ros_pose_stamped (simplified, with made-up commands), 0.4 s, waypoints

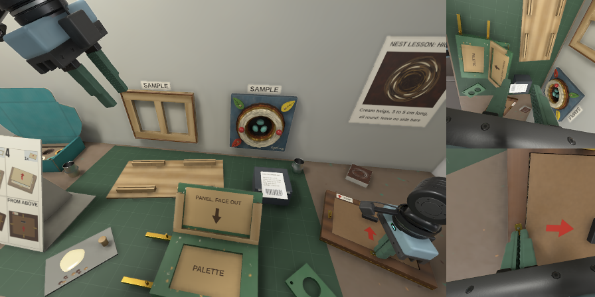R 484 -333 35, 0 0 -100, 100 -3 0, 2. L 458 280 413, 29 -23 -93, 96 7 29, 34. Base. Camera 181 19 523, 79 17 -58, 21 -98 0
right_pose: {position: {x: 0.4843, y: -0.3325, z: 0.0350}, orientation: {x: 0.718, y: 0.696, z: 0.001, w: 0.001}}
right_gripper: {position: 0.0022}
left_pose: {position: {x: 0.4578, y: 0.2798, z: 0.4127}, orientation: {x: 0.683, y: 0.705, z: 0.019, w: 0.189}}
left_gripper: {position: 0.0340}
base: {forward: 0.0000, left: 0.0000, turn_left: 0.000}

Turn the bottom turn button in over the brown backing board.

right_pose: {position: {x: 0.4944, y: -0.3297, z: 0.0199}, orientation: {x: 0.370, y: 0.929, z: 0.000, w: 0.001}}
right_gripper: {position: 0.0000}
left_pose: {position: {x: 0.4601, y: 0.2785, z: 0.4133}, orientation: {x: 0.683, y: 0.705, z: 0.020, w: 0.189}}
base: {forward: 0.0001, left: 0.0000, turn_left: 0.000}
